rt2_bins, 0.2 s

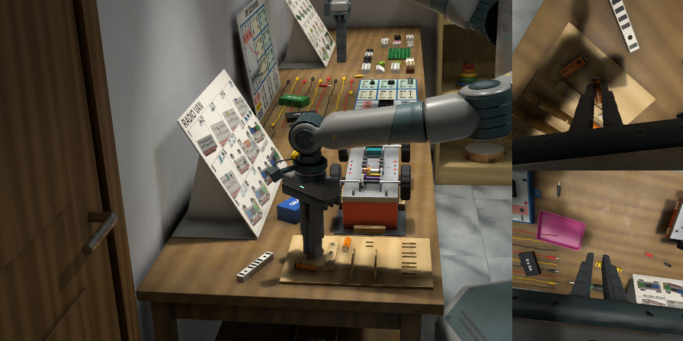R 488 -324 268, 0 0 -100, 35 94 0, 16. L 750 349 25, 0 0 -100, 47 -88 1, 13. Base. Camera 1076 1739 760, -14 -92 -36, -98 18 -6

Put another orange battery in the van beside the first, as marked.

0 128 128 128 128 128 128 223 126 126 153 128 129 133 255 128 128 128
